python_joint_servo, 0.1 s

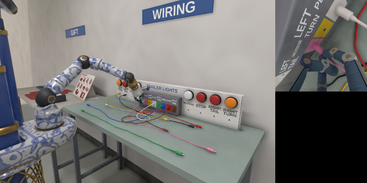R joints -8 52 -56 88 84 50 106, 669 -244 61, 59 -4 -81, -81 7 -59, 15, tips 0 26 111, 7 8 143, -7 7 144. Torso joints 500. Base. Camera -343 -1000 426, 76 61 -22, 62 -78 -1
arm.servo_j([-0.143, 0.901, -0.983, 1.531, 1.465, 0.866, 1.851])
arm.gripper.move(0.015)
arm.move_thumb(0.000, 0.026, 0.111)
arm.move_index(0.007, 0.008, 0.143)
arm.move_middle(-0.007, 0.007, 0.144)
torso.move(0.500)
base.move(0.000, 0.000, 0.000)

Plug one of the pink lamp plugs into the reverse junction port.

arm.servo_j([-0.132, 0.923, -0.976, 1.483, 1.464, 0.866, 1.881])
arm.gripper.move(0.004)
arm.move_thumb(0.000, 0.026, 0.112)
arm.move_index(-0.009, 0.000, 0.132)
arm.move_middle(0.010, -0.001, 0.133)
